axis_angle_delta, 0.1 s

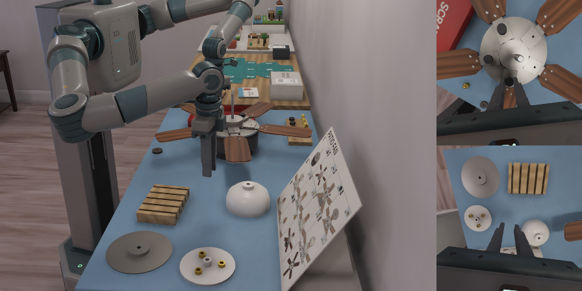R 604 -401 197, 0 0 -100, -3 100 0, 28. L 447 66 158, -1 0 -100, 86 -51 0, 23. Base. Camera 994 -1384 771, -31 85 -43, 94 34 -1

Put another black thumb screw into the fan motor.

right position: 0.0 0.0 0.0; rotation: 0.32 -0.95 0.05 0.1
left position: -0.1 0.0 -1.7; rotation: 0.06 -0.10 0.99 0.4; gripper: 0.0
base: 0.0 0.0 0.0
